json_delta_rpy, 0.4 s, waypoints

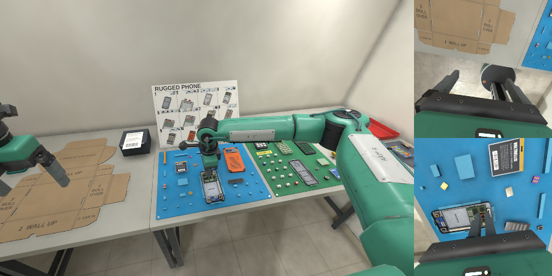R 565 -104 24, 0 1 -100, 100 0 0, 10. L 432 324 236, 0 0 -100, 0 -100 0, 110. Base. Camera 139 -15 550, 77 -15 -62, -19 -98 0

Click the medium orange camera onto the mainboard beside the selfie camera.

{"right": {"position": {"x": -0.1, "y": -0.3, "z": -2.0}, "grip": 0.07}, "left": {"position": {"x": 0.1, "y": 0.0, "z": -0.1}, "rotation": {"roll": 0.1, "pitch": 0.0, "yaw": 0.0}}, "base": {"forward": 0.0, "left": -0.1, "turn_left": 0.0}}
